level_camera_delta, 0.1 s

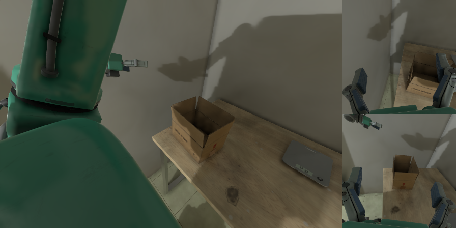R 300 113 73, -47 25 85, 88 9 46, 116. L -142 150 520, 66 32 68, 75 -31 -58, 116. Base. Head 49 38. Camera 1463, 0 61 79, 100 0 0

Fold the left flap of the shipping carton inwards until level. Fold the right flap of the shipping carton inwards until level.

R499500498500500500500 L500499499500500500500 B535475534
